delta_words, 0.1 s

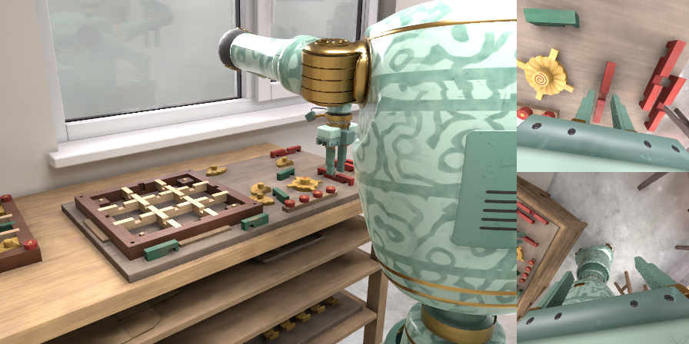R 541 135 1033, 1 100 0, 100 -1 -2, 110. L 206 388 1137, -1 100 0, 78 1 62, 30. Base. Camera 438, 0 33 94, 100 1 0

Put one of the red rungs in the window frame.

R right 0 L down 13 tipaway 0
